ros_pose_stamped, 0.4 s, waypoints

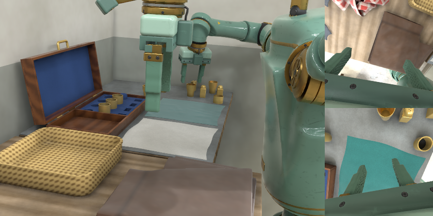R 393 -447 100, 9 -20 -98, -93 -36 -1, 54. L 396 386 259, 0 0 -100, 0 -100 0, 110. Base. Camera 317 954 411, 12 -95 -29, -99 -14 5
right_pose: {position: {x: 0.3927, y: -0.4475, z: 0.1000}, orientation: {x: 0.820, y: -0.562, z: 0.092, w: 0.057}}
right_gripper: {position: 0.0544}
left_pose: {position: {x: 0.3961, y: 0.3856, z: 0.2593}, orientation: {x: 1.000, y: 0.000, z: 0.000, w: 0.001}}
left_gripper: {position: 0.1100}
base: {forward: 0.0000, left: 0.0000, turn_left: 0.000}

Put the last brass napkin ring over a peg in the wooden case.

right_pose: {position: {x: 0.2807, y: -0.5113, z: 0.0796}, orientation: {x: 0.791, y: -0.606, z: 0.067, w: 0.054}}
left_pose: {position: {x: 0.3962, y: 0.3857, z: 0.2592}, orientation: {x: 1.000, y: 0.000, z: 0.000, w: 0.000}}
base: {forward: 0.0000, left: 0.0001, turn_left: 0.000}
